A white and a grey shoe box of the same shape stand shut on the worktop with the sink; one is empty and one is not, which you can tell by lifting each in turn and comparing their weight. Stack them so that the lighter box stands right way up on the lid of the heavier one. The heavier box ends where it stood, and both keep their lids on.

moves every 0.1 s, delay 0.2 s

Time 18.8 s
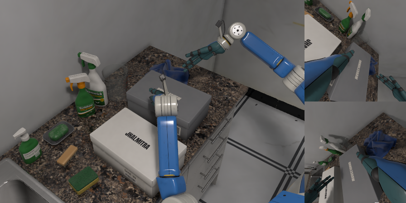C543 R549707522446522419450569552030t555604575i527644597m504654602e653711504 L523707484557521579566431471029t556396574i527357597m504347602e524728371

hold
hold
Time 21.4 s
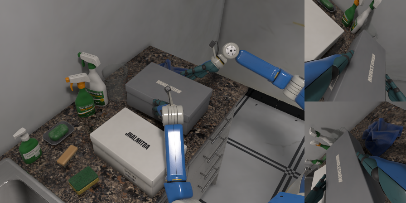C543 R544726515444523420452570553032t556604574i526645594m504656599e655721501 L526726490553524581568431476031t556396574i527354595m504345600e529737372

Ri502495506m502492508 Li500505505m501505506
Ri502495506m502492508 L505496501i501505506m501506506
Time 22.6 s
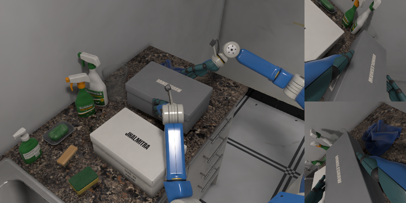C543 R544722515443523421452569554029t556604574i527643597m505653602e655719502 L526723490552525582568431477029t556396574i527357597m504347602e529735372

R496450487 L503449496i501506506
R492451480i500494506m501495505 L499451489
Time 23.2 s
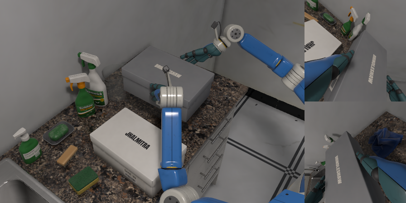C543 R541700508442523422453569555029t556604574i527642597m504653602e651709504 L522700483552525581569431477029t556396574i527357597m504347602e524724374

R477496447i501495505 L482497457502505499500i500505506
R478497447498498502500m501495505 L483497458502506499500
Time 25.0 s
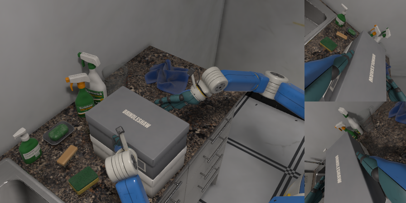C543 R512707448437523426457569558030t556604574i527644596m504653601e624712498 L493707424560525576566431471030t556396574i527356596m504346602e518734330

R500498496i500494506 L505499503m501505505
R505497501 L501499498
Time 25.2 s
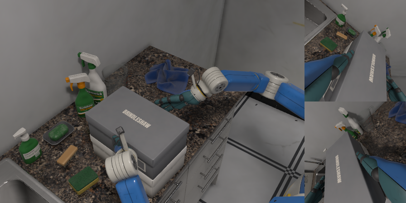C543 R513707448437523426457569558030t556604574i527644596m505653601e625712498 L492707424560525576566431471029t556396574i527356597m505347602e518734330

R510497506i500494507 L496498491
R515496512i500496504 L491497485i500504504
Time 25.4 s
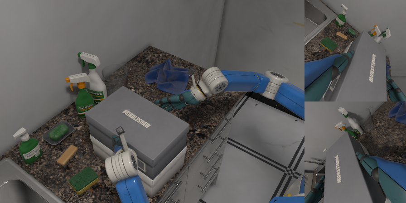C543 R513707448437523426457569558028t556604574i527642598m505652604e625713498 L492707424560524576566431470028t556396574i527357598m505348603e518734330

R519494514499499501500i500501500m501499501 L490494480i500501500m500499500
R524486507i500504496m499504496 L499485475i500497496m499496496
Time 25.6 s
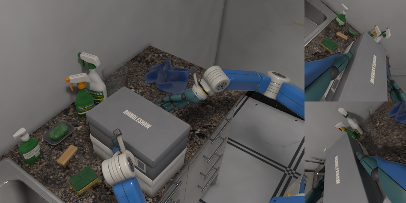C543 R515707450438522425456569557025t556604574i527639602m505649607e627713499 L491707422561523576565431469025t556396574i527360602m505351606e518734329

R529476497i500505495m499505494 L509475473i500495495
R533467490e517483508 L517468470m499498497
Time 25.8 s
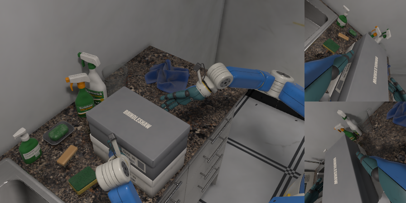C543 R519706453437521425456569557025t556604574i527640601m505648608e631713500 L489706417562523575564430468025t556396574i527361602m506350606e518734327

R536463486e515478507 L520464467
R537463485m500501499 L520463467e496481478
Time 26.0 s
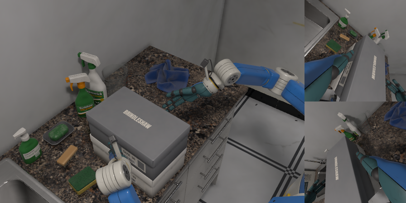C543 R525700452437521425455569557028t556604574i527642598m505652604e635711501 L491700412562523575564431468028t556396574i527357598m505348603e518732324

R535464486 L519464469e497477473
R527472489 L516471475i499500499e498482480
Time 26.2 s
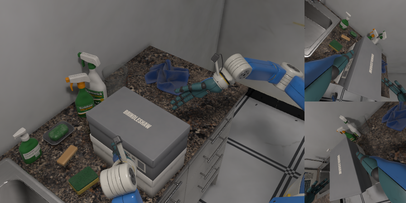C543 R533692449437521425455569557029t556604574i527643597m505653602e638706503 L495693404562523575565431468029t556396574i527356597m504347602e517730321

R520480492 L512479482
R510490497 L506489491i500500499
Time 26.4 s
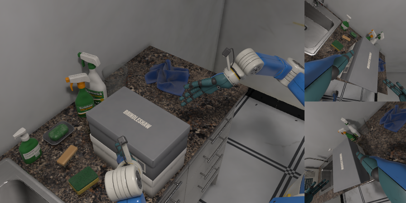C543 R540685446437521425455569557030t556604574i527643597m505653602e641702504 L499686398562523575565431468029t556396574i527356597m504347602e517725315

R503496500
hold
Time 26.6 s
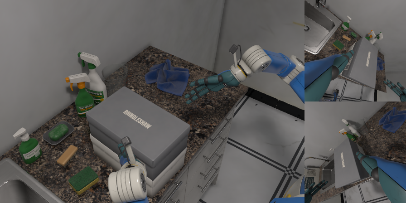C543 R543682444438521425455569557030t556604574i527643597m505653602e643699505 L501682395562523575565431468029t556396574i527357596m504347602e516722312

R501498500
hold
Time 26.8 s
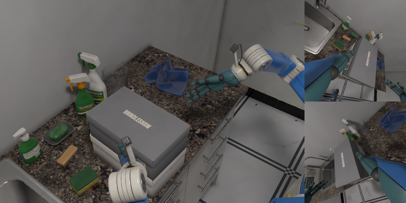C543 R543682445438521425455569557030t556604574i527643597m505653602e643699505 L501682395562523575564431468029t556396574i527357596m504347602e516722312

hold
R502498500 L502498500
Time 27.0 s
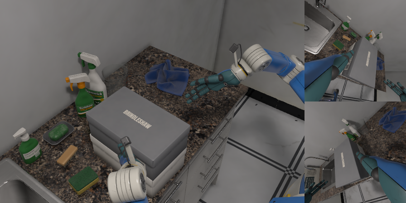C543 R543682445438521425455569556030t556604574i527643597m505653602e643699505 L501682395562523575564431468029t556396574i527357596m504347602e516722312

R503498501 L502498501
hold
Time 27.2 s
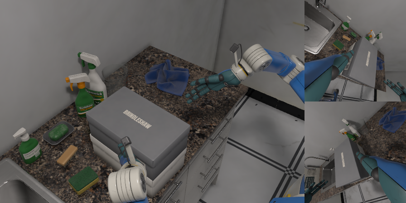C543 R543682444438521425455569556030t556604574i527643597m505653602e643699505 L501682395562523575564431468029t556396574i527357596m504347602e516722312

hold
hold
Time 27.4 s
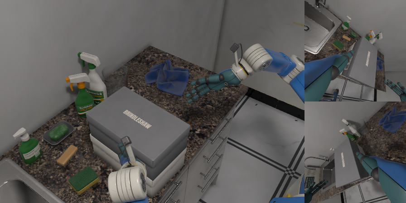C543 R544682445438521425455569556030t556604574i527643597m505653602e643699505 L501682395562523575564431468029t556396574i527357596m504347602e516722312

hold
hold
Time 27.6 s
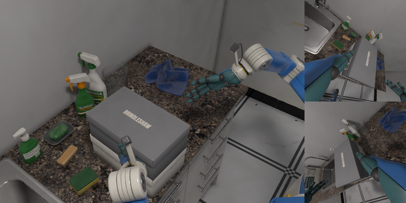C543 R544682445438521425455569556030t556604574i527643597m505653602e643699505 L501682395562523575564431468029t556396574i527357596m504347602e516722312

L502499500
hold
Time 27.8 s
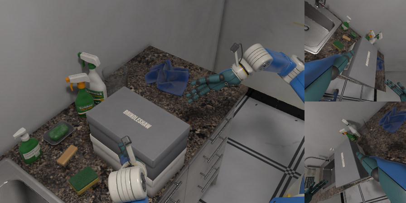C543 R544682445438521425455569556030t556604574i527643597m505653602e643699505 L501682395562523575564431468029t556396574i527357596m504347602e516722312

hold
hold
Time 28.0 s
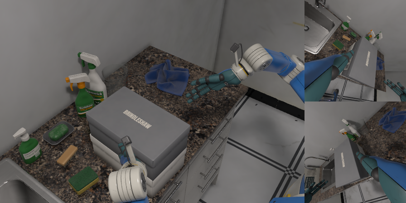C543 R544682445438521425455569556030t556604574i527643597m505653602e643699505 L501682395562523575564431468029t556396574i527357596m504347602e516722312

hold
hold
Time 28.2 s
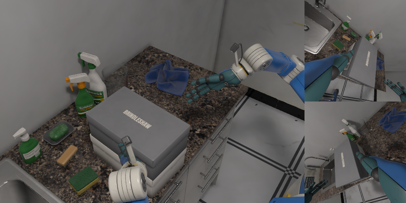C543 R544682445438521425455569556030t556604574i527643597m505653602e643699505 L501682395562523575564431468029t556396574i527357596m504347602e516722312

done
